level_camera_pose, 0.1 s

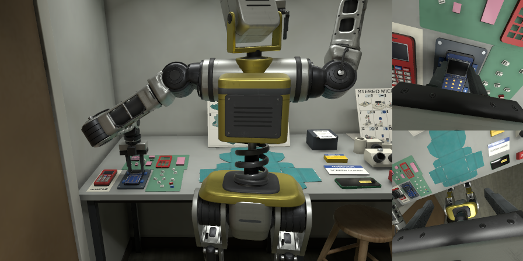R 257 34 1181, 0 100 0, 99 0 -17, 110. L -270 559 1210, 2 100 -3, 100 -2 -4, 43. Base. Camera 589, -1 31 95, 100 3 0
R564509545500600500599500483110 L432640552502600497600498496043 B500500500

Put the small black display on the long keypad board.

L432640552501600500600499496040
